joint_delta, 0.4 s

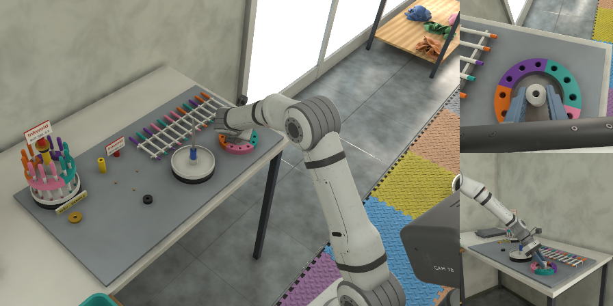R joints 7 39 93 -59 36 99, 710 -195 44, 33 -55 -77, -86 -50 -1, 28. Torso joints 341. Base. Camera -59 576 1033, 51 -49 -70, -64 -76 6

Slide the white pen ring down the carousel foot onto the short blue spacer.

R495457483564536423496
